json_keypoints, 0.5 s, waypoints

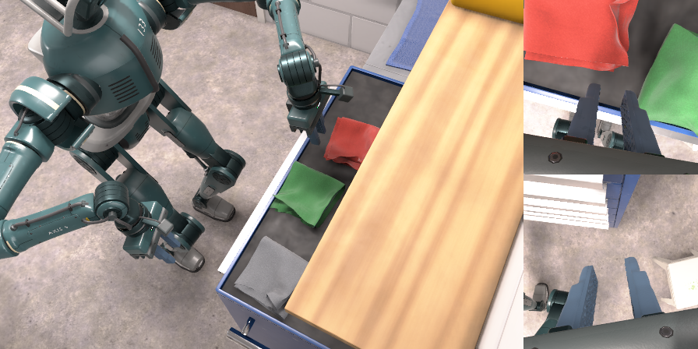R 406 -320 406, 33 4 -94, 33 -94 8, 29. L 579 52 475, 18 2 -98, 8 -100 0, 22. Base. Camera 886 -516 1417, -34 38 -86, 86 49 -12
{"right": {"points": [366.3, -324.9, 519.0, 398.2, -297.4, 404.0, 414.3, -343.2, 407.8]}, "left": {"points": [556.7, 49.7, 592.5, 580.4, 31.1, 474.5, 576.9, 73.2, 474.7]}, "base": [0.0, 0.0, 0.000]}

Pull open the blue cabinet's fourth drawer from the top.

{"right": {"points": [366.2, -324.8, 512.2, 398.2, -297.4, 397.2, 414.2, -343.1, 401.0]}, "left": {"points": [556.7, 49.7, 592.1, 580.5, 31.1, 474.0, 576.9, 73.2, 474.2]}, "base": [0.1, 0.1, 0.000]}
